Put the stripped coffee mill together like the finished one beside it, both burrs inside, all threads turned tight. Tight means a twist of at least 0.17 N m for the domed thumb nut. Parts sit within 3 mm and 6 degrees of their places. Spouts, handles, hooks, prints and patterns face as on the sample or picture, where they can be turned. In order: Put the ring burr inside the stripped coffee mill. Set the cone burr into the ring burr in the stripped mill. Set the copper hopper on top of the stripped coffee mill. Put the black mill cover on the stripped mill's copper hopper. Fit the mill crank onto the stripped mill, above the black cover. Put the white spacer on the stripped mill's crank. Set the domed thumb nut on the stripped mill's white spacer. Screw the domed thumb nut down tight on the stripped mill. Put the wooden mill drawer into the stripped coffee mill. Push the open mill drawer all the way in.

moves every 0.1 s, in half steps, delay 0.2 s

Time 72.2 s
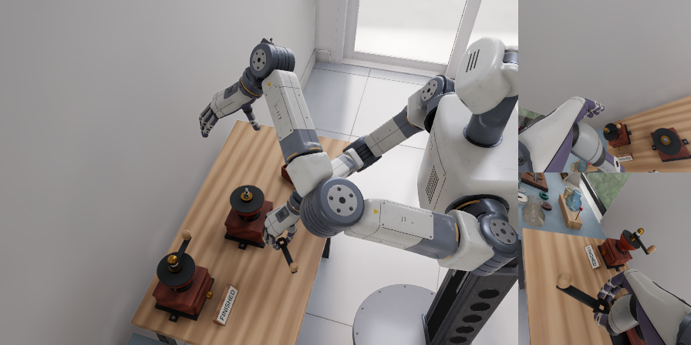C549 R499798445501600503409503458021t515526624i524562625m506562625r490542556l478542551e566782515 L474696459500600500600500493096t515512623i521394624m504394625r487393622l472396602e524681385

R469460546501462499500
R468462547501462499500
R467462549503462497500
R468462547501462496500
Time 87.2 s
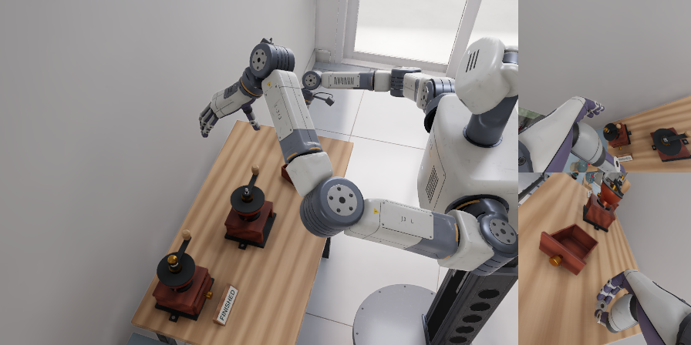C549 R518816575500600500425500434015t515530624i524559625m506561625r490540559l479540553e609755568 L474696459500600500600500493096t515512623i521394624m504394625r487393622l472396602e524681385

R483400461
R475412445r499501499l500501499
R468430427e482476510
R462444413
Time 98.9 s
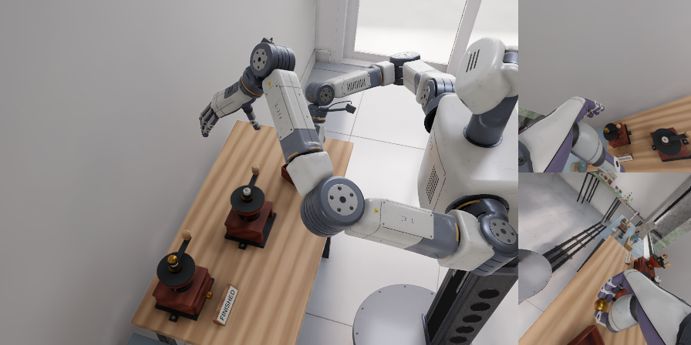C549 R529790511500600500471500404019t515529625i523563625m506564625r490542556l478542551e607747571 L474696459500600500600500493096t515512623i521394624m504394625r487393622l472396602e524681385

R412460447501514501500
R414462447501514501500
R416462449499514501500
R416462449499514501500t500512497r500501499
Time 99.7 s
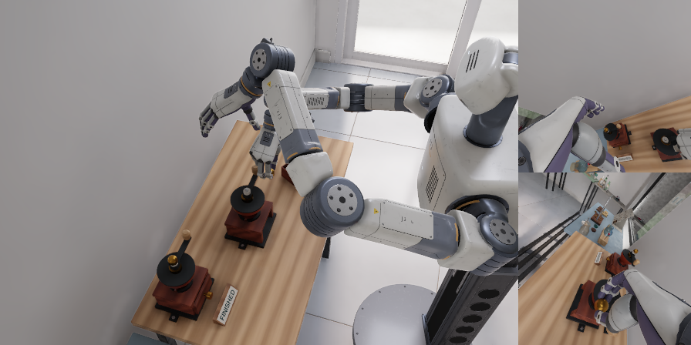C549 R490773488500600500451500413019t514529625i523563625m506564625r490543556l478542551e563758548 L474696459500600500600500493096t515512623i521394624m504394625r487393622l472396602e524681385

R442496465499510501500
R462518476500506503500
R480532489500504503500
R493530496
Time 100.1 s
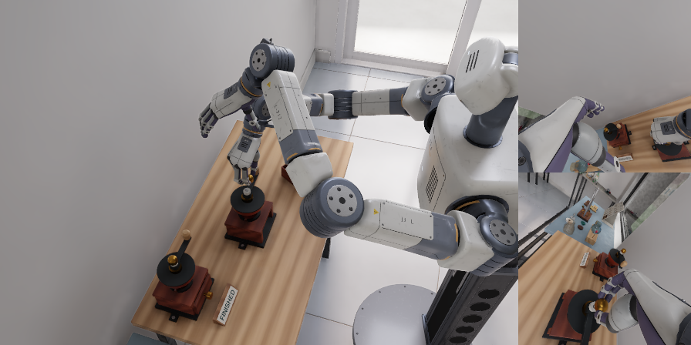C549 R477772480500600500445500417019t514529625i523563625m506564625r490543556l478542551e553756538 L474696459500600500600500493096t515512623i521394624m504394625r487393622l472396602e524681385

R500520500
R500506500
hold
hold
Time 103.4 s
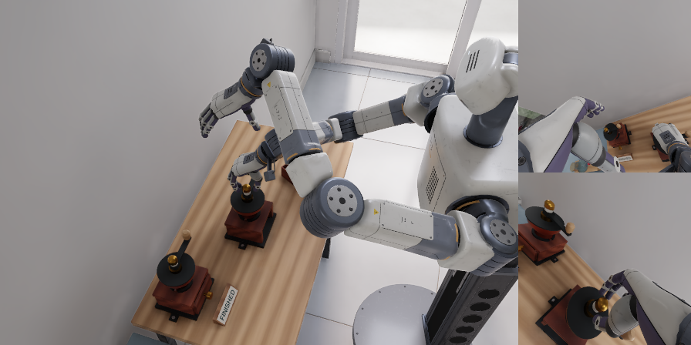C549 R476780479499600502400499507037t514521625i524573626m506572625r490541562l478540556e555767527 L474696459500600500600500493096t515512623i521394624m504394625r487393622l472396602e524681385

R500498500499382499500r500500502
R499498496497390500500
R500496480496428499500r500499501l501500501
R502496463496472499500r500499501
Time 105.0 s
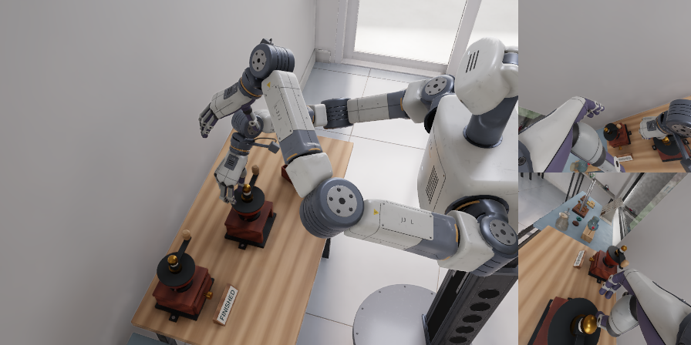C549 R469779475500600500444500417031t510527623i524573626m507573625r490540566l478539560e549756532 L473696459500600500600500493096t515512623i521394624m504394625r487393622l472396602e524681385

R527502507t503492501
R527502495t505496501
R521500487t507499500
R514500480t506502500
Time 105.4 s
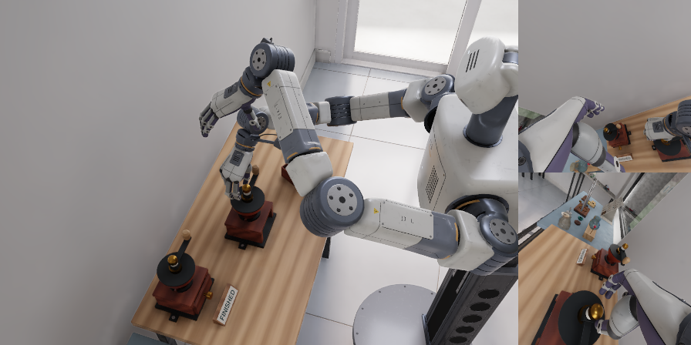C549 R473780477500600500444500417043t509515624i524573626m507573625r490540566l478539560e552758535 L474696459500600500600500493096t515512623i521394624m504394625r487393622l472396602e524681385

R504500476t505504500
R495500473t504507500
R486500478t502508500
R479500485t500510499
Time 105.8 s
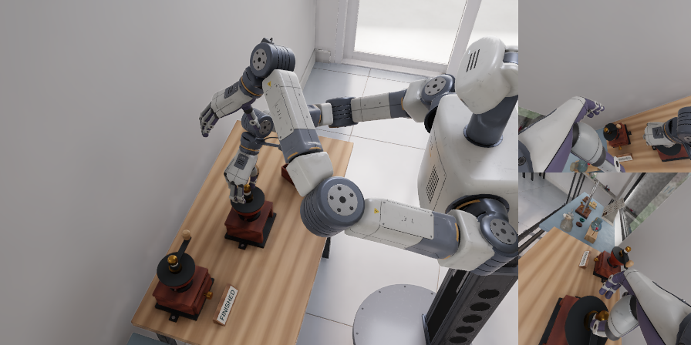C549 R475780473500600500444500417045t517513625i524573626m507573625r490540566l478539560e552759534 L474696459500600500600500493096t515512623i521394624m504394625r487393622l472396602e524681385

R473500493t497509499
R470500505t495507499
R473502516t493504500
R481502526t492500500
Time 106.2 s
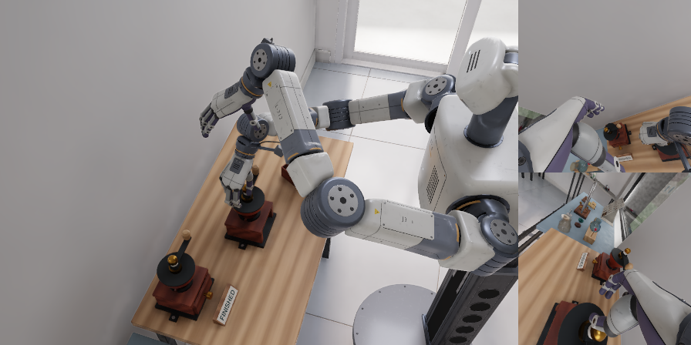C549 R471780470500600500444500417034t521524624i524573626m507573625r490540566l478539560e549757530 L474696459500600500600500493096t515512623i521394624m504394625r487393622l472396602e524681385

R492502531t492497500
R502502533t493493501
R512504528t496490501
R521504521t499487502
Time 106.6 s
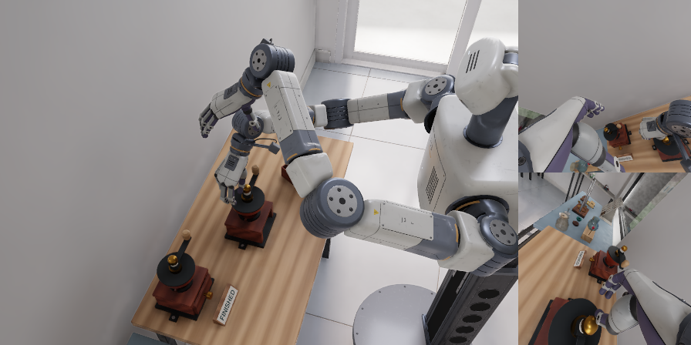C549 R469780474500600500444500417027t512531623i524573626m507573625r490540566l478539560e549756532 L474696459500600500600500493096t515512623i521394624m504394625r487393622l472396602e524681385

R526504511t502486502
R528502500t506488502
R524500487t508493501
R517500480t507499500
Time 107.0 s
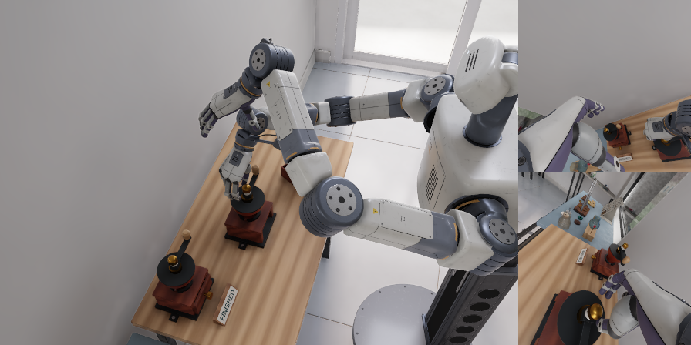C549 R473780477500600500444500417042t509516624i524573626m507573625r490540566l478539560e552758535 L474696459500600500600500493096t515512623i521394624m504394625r487393622l472396602e524681385

R505502474t505502500
R495502476t503504500
R486500480t501505500
R480500486t499507500
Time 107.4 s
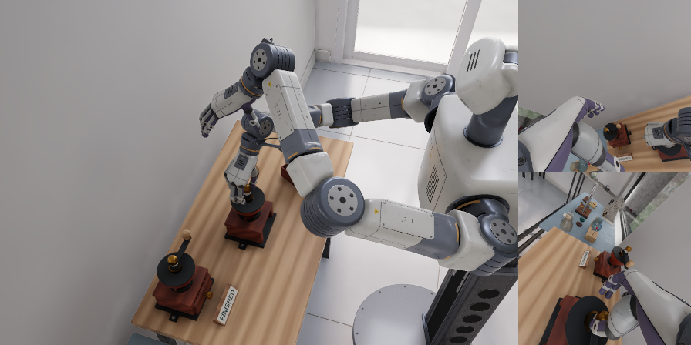C549 R475780473500600500444500417045t517513625i524573626m507573625r490540566l478539560e552759534 L474696459500600500600500493096t515512623i521394624m504394625r487393622l472396602e524681385

R474500495t497508499
R470500505t495509499
R472500514t492507499
R478502526t490503500
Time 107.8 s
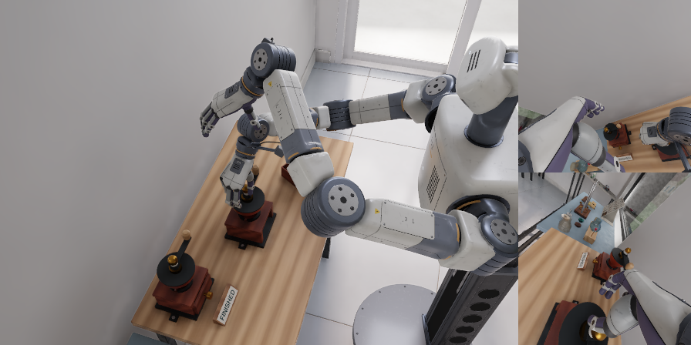C549 R472780470501600500444500417040t524518625i524573626m507573625r490540566l478539560e550758531 L474696459500600500600500493096t515512623i521394624m504394625r487393622l472396602e524681385

R491504533t489498500
R500504534t490494500
R505504524t493490501
Rt498488502
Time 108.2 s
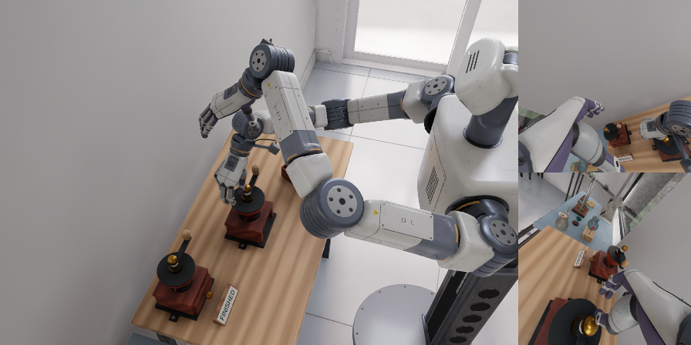C549 R468780474500600500443500417028t512530623i524573626m507573625r490540566l478539560e549757531 L474696459500600500600500493096t515512623i521394624m504394625r487393622l472396602e524681385

Rt501489502
Rt503493501
R500500500t505496500
R504498504t506497500
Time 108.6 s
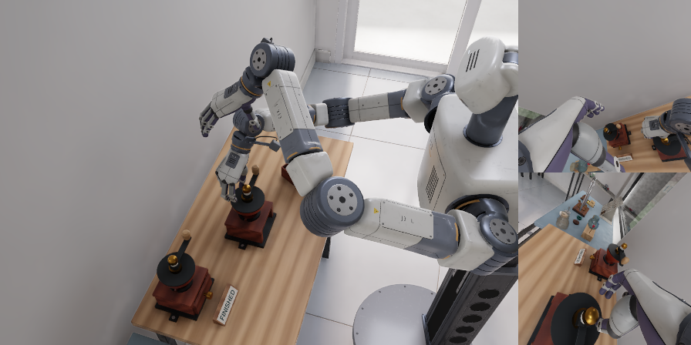C549 R469781476500600500444500417039t508519624i524573626m507573625r490540566l478539560e549757532 L474696459500600500600500493096t515512623i521394624m504394625r487393622l472396602e524681385

R509496508t507499500
R513496507t507499501
R513498504t507501501
R513500501t506503500
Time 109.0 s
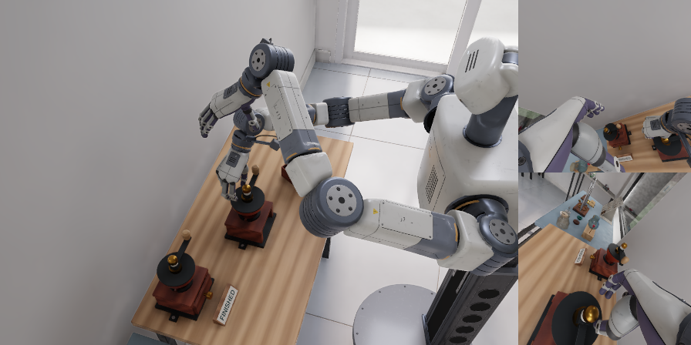C549 R470780477500600500444500417042t513516624i524573626m507573625r490540566l478539560e550757534 L474696459500600500600500493096t515512623i521394624m504394625r487393622l472396602e524681385

R513500498t506504500
R513500496t504505500
R511498494t503506500
R511498491t503507499
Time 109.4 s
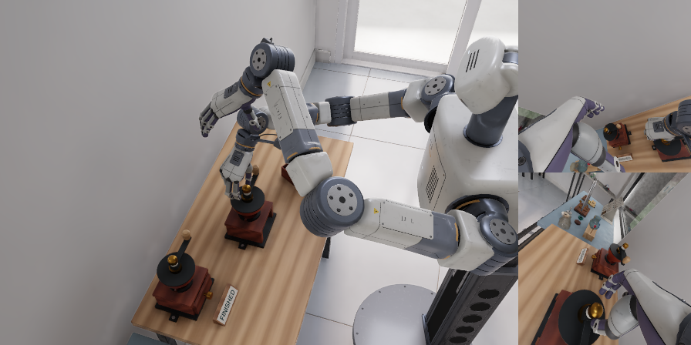C549 R472780478500600500444500417043t516515625i524573626m507573625r490540566l478539560e551758535 L474696459500600500600500493096t515512623i521394624m504394625r487393622l472396602e524681385

R510500490t503508499
R508500489t503508499
R505498486t502508499
R504500484t501509499
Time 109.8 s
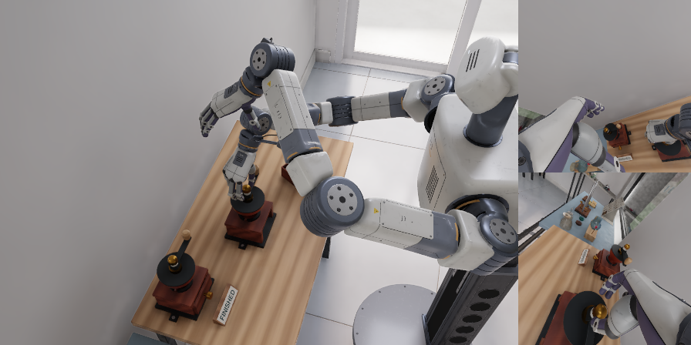C549 R475780476500600500444500417041t517517625i524573626m507573625r490540566l478539560e553759535 L474696459500600500600500493096t515512623i521394624m504394625r487393622l472396602e524681385

R501500484t500509499
R497500486t499509499
R494498486t498508499
R493498487t497507499
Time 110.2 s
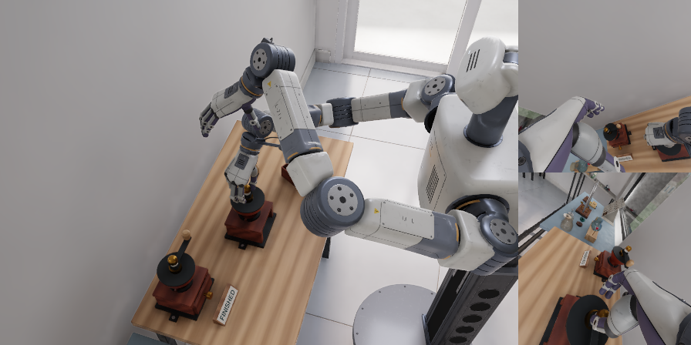C549 R476780474500600500444500417038t519520625i524573626m507573625r490540566l478539560e552759534 L474696459500600500600500493096t515512623i521394624m504394625r487393622l472396602e524681385

R490500490t496506499
R489500492t495504499
R487500493t494501499
R487500496t494499500
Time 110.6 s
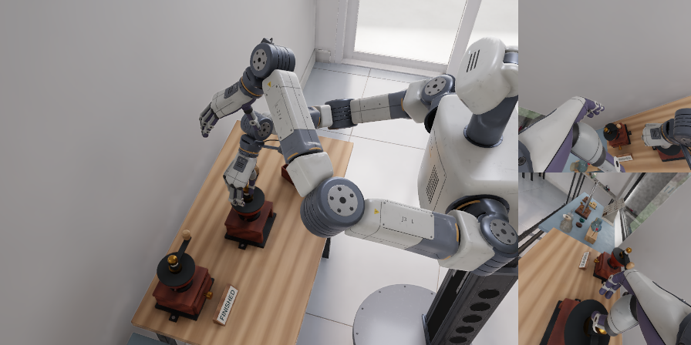C549 R475780471500600500444500417032t519526624i524573626m507573625r490540566l478539560e551759533 L474696459500600500600500493096t515512623i521394624m504394625r487393622l472396602e524681385

R484500499t494497500
R484500502t494496500
R484500504t494495500
R485500507t494494501
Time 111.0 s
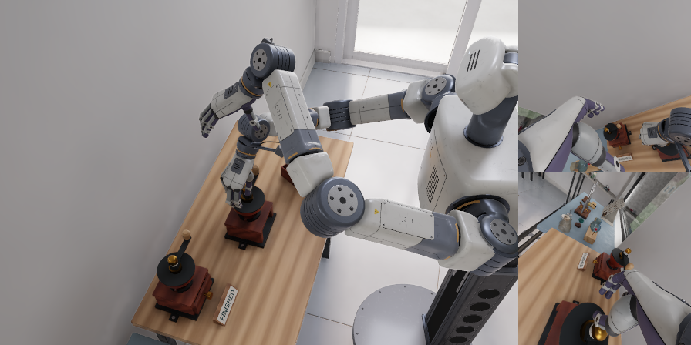C549 R472780470500600500444500417032t516526623i524573626m507573625r490540566l478539560e549758531 L474696459500600500600500493096t515512623i521394624m504394625r487393622l472396602e524681385

R485502510t494493501
R486502514t494492501
R489502517t495491501
R490502519t496490501
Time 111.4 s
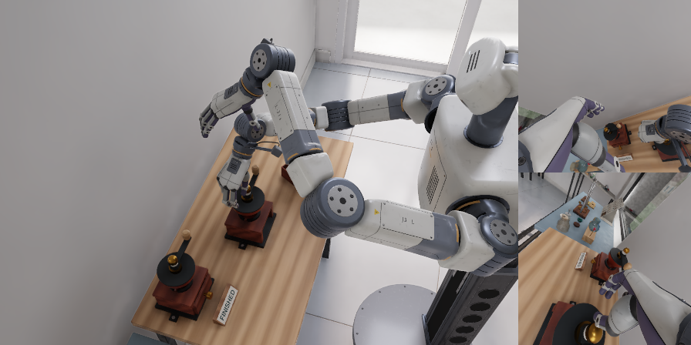C549 R470780470500600500444500417032t514526624i524573626m507573625r490540566l478539560e548757530 L474696459500600500600500493096t515512623i521394624m504394625r487393622l472396602e524681385

R493504518t497489501
R497502520t498488501
R502502518t500487501
R503502517t503488501
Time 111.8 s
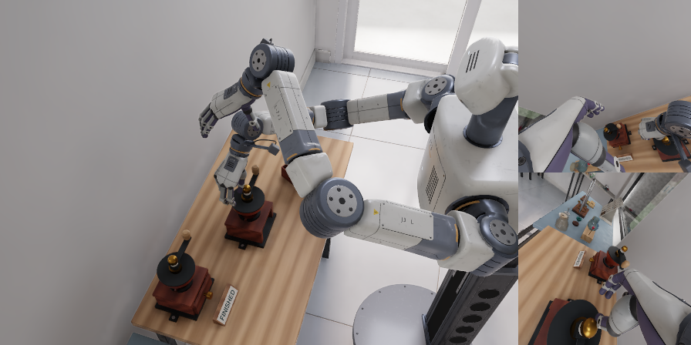C549 R468780473500600500444500417034t510524624i524573626m507573625r490540566l478539560e548757530 L474696459500600500600500493096t515512623i521394624m504394625r487393622l472396602e524681385

R506502514t505490501
R507502513t506494500
R510500510t506497500
R510500507t505501500
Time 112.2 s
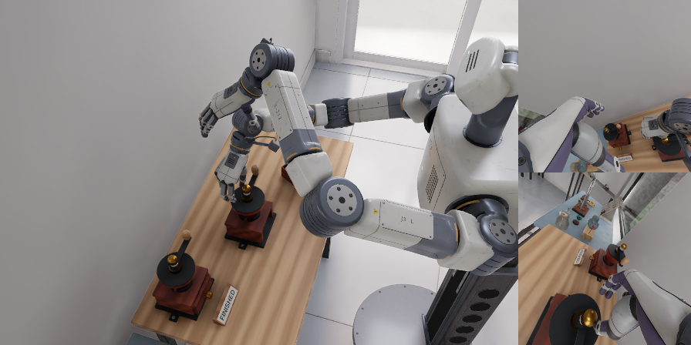C549 R469780476500600500444500417046t511512625i524573626m507573625r490540566l478539560e549757532 L474696459500600500600500493096t515512623i521394624m504394625r487393622l472396602e524681385

R511500506t505504500
R511500503t504505500
R511500500t503507500
R511500500t502507500
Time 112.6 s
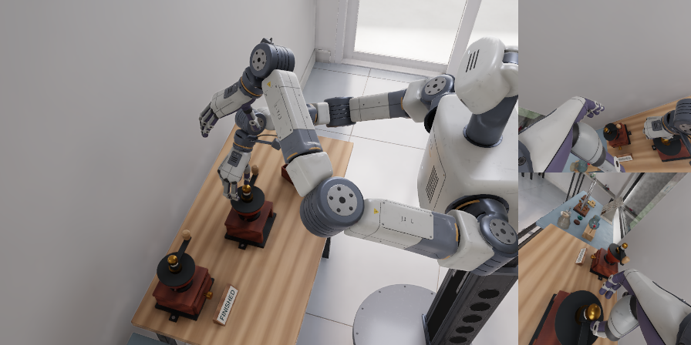C549 R471780478500600500444500417045t515513625i524573626m507573625r490540566l478539560e551757534 L474696459500600500600500493096t515512623i521394624m504394625r487393622l472396602e524681385

R511500497t502508500
R511500494t503508500
R511500491
R508500489t503508499
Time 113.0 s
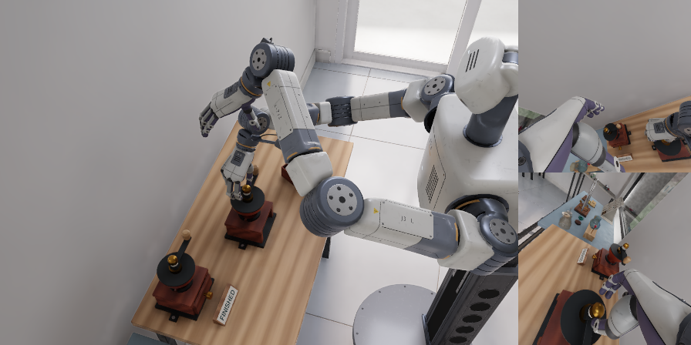C549 R473780478500600500444500417042t515516625i524573626m507573625r490540566l478539560e552758535 L474696459500600500600500493096t515512623i521394624m504394625r487393622l472396602e524681385

R507500487t502508499
R504500484t502509499
R501500484t501509499
R500498483t500510499
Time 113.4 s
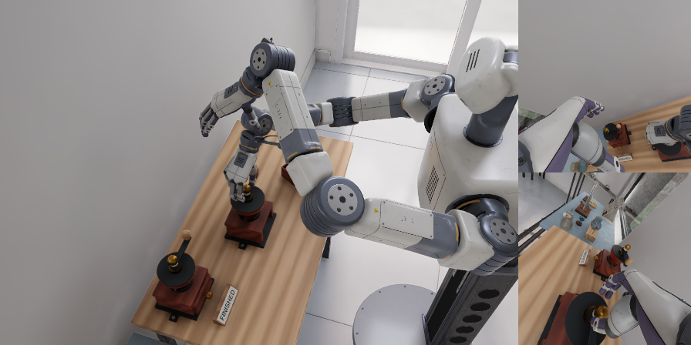C549 R475781476500600500444500417041t517517625i524573626m507573625r490540566l478539560e553759535 L474696459500600500600500493096t515512623i521394624m504394625r487393622l472396602e524681385

R497498486
R493500487t497509498
R490500487
R489500489t495505499
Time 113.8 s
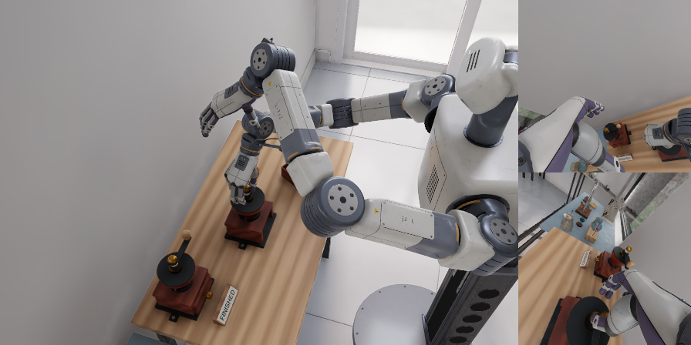C549 R476780473500600500444500417037t519522625i524573626m507573625r490540566l478539560e552759534 L474696459500600500600500493096t515512623i521394624m504394625r487393622l472396602e524681385

R489500492
R487502496t495499500
R487500499t495497500
R486500500t495496500
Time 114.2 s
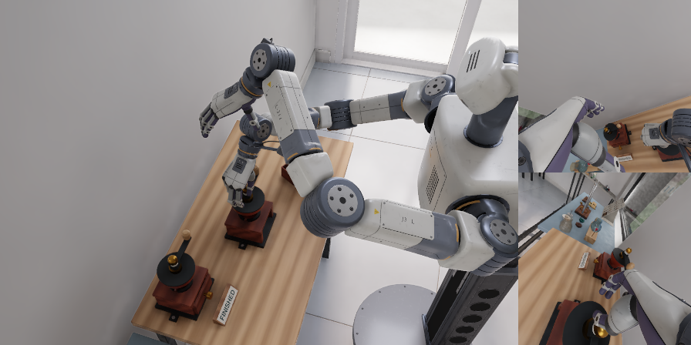C549 R474780471500600500444500417031t517527624i524573626m507573625r490540566l478539560e551759532 L474696459500600500600500493096t515512623i521394624m504394625r487393622l472396602e524681385

R484500502t494495500
R483500506t494495500
R483502509t493494500
R486502511t493493501
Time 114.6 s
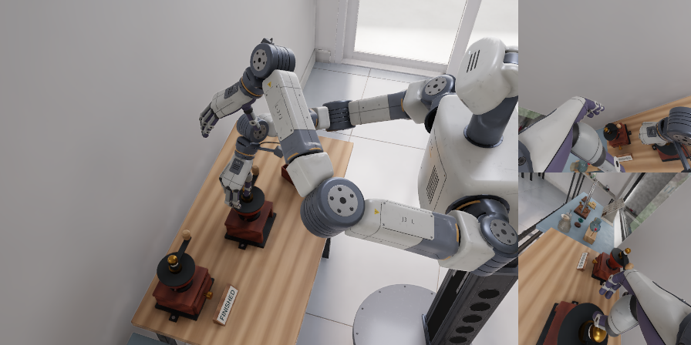C549 R472780470500600500444500417033t517525623i524573626m507573625r490540566l478539560e549758531 L474696459500600500600500493096t515512623i521394624m504394625r487393622l472396602e524681385

R489502514t493492501
R489502517t494491501
R492504520t495490501
R496504518t497489501
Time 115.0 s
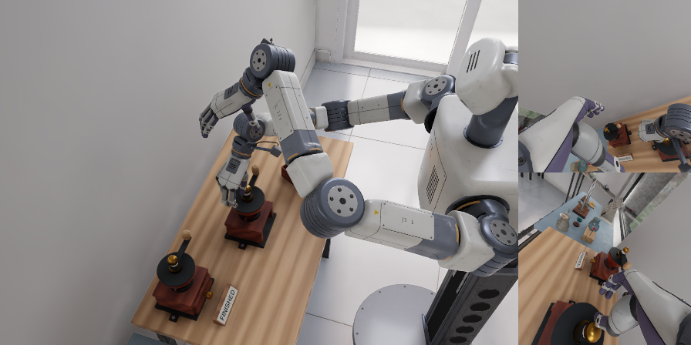C549 R469780471500600500444500417032t514526624i524573626m507573625r490540566l478539560e548757530 L474696459500600500600500493096t515512623i521394624m504394625r487393622l472396602e524681385

R499504518t499488501
R502502518t502488501
R506502517t504489501
R509502514t506491501
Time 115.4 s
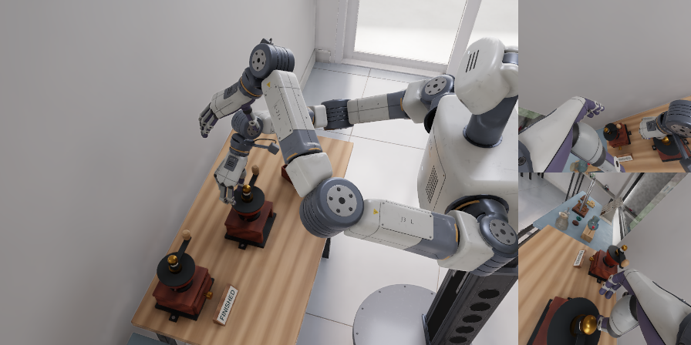C549 R468780474500600500444500417037t509522624i524573626m507573625r490540566l478539560e548757530 L474696459500600500600500493096t515512623i521394624m504394625r487393622l472396602e524681385

R509502511t506496500
R509500508t506499500
R509500506t505503500
R510500504t504504500
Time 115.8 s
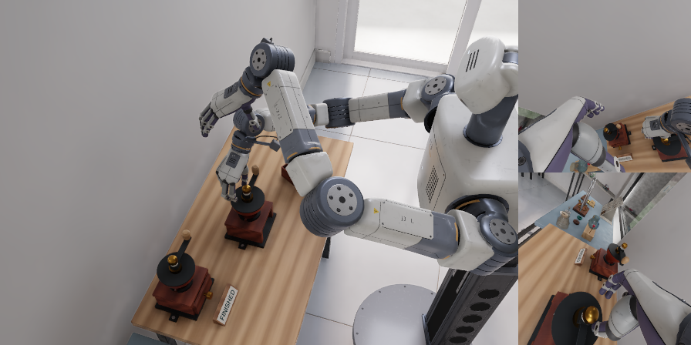C549 R470781477500600500444500417046t513512625i524573626m507573625r490540566l478539560e550757532 L474696459500600500600500493096t515512623i521394624m504394625r487393622l472396602e524681385

R511500503t504506500
R514498500t504506500
R513498498t503507500
R511500494t502507500
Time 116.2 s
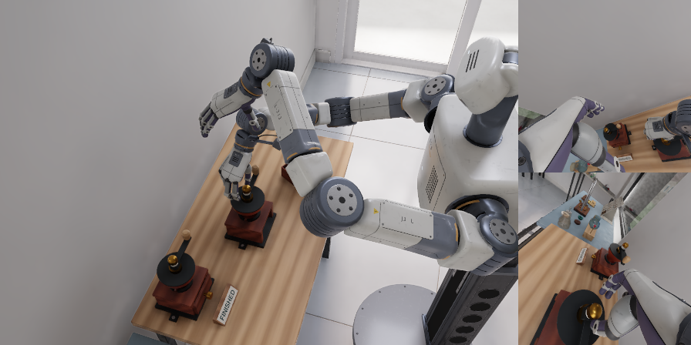C549 R472781478500600500444500417043t516515625i524573626m507573625r490540566l478539560e552758534 L474696459500600500600500493096t515512623i521394624m504394625r487393622l472396602e524681385

R510500493t502508499
R510500490t502508499
R508500489t502509499
R505500486t501509499
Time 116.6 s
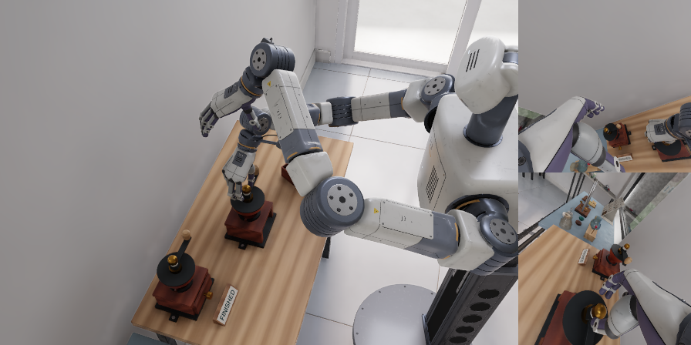C549 R474781477500600500444500417041t516517625i524573626m507573625r490540566l478539560e553759535 L474696459500600500600500493096t515512623i521394624m504394625r487393622l472396602e524681385

R503500486
R500500486t500509499
R498500484t500510499
R496500484t499510499
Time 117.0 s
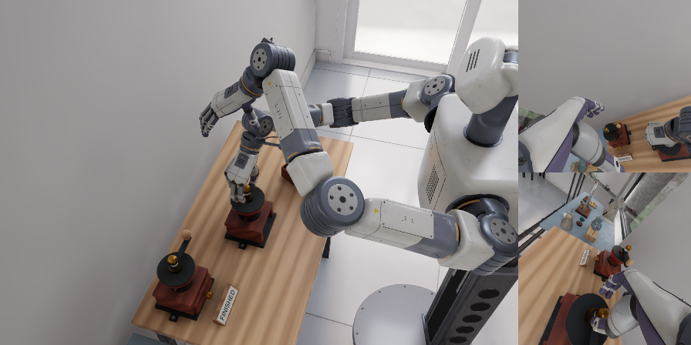C549 R476781475500600500444500417040t517518625i524573626m507573625r490540566l478539560e553759535 L474696459500600500600500493096t515512623i521394624m504394625r487393622l472396602e524681385

R491500486
R489500489t497508499
R487500490t496505499
R487502493t495502499
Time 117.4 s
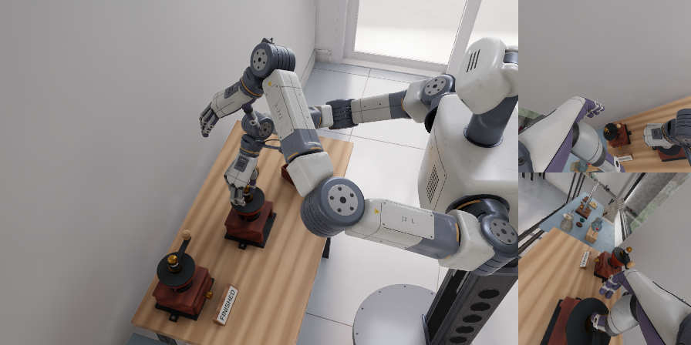C549 R475781472500600500444500417032t519526624i524573626m507573625r490540566l478539560e552759533 L474696459500600500600500493096t515512623i521394624m504394625r487393622l472396602e524681385

R487502496t495499499
R486502500t495497500
R486500500t496495500
R486500503t495493501
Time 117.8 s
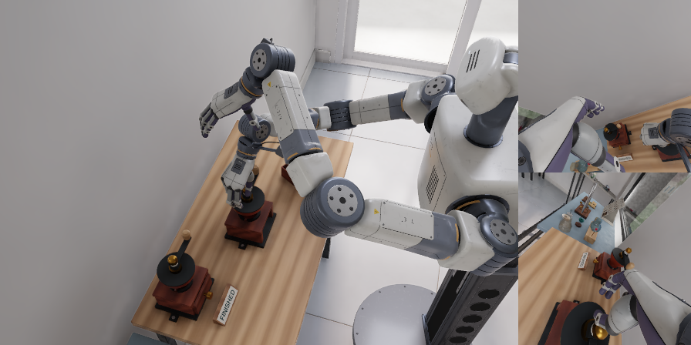C549 R473781470500600500444500417030t517528623i524573626m507573625r490540566l478539560e550759531 L474696459500600500600500493096t515512623i521394624m504394625r487393622l472396602e524681385

R486502506t495493501
R485502510t495492501
R487502513t494492501
Rt494491501
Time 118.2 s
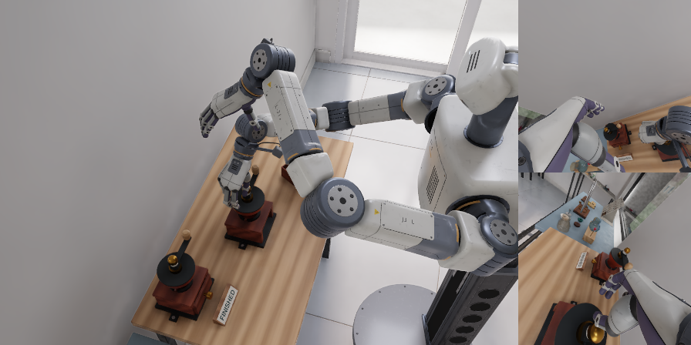C549 R471781470500600500444500417032t516526624i524573626m507573625r490540566l478539560e549758530 L474696459500600500600500493096t515512623i521394624m504394625r487393622l472396602e524681385

Rt494490501
Rt495489501
Rt496488501
Rt497487500
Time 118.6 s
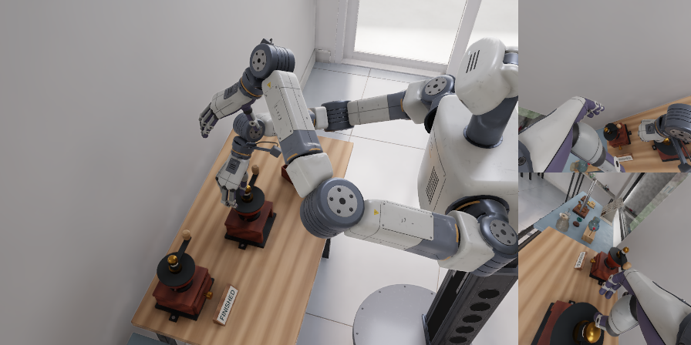C549 R469780471500600500444500417033t514525624i524573626m507573625r490540566l478539560e548758530 L474696459500600500600500493096t515512623i521394624m504394625r487393622l472396602e524681385

R500504508t497486500
R497504511t497486500
R496502516t497485501
R496502521t497485501
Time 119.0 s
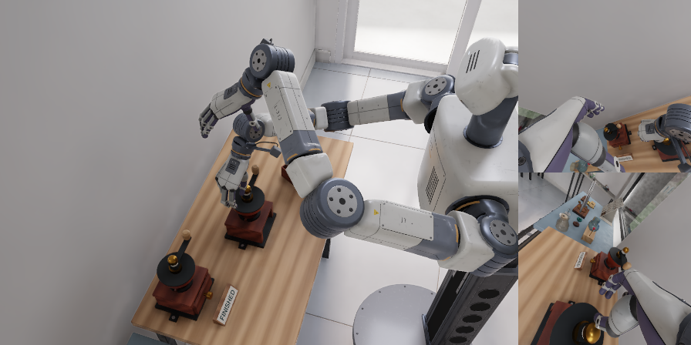C549 R469780470500600500444500417034t514524623i524573626m507573625r490540566l478539560e548757529 L474696458500600500600500493096t515512623i521394624m504394625r487393622l472396602e524681385

R497504523t498484501
R500504523t499483501
R506502520t501484501
R509502517t504487501
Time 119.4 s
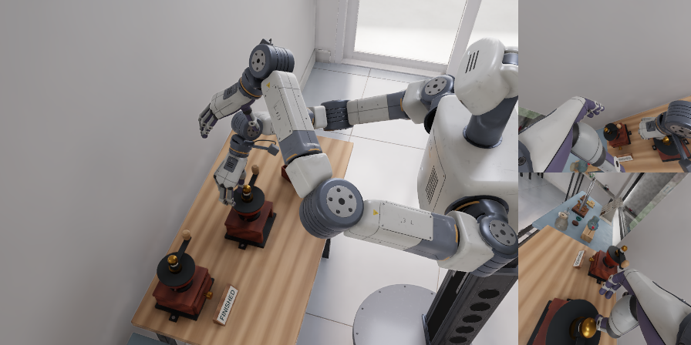C549 R468780473500600500444500417039t510519624i524573626m507573625r490540566l478539560e548757530 L473696459500600500600500493096t515512623i521394624m504394625r487393622l472396602e524681385

R507502513t505493501
R507500507t505500500
R507500507t503510500
R509500508t502512500
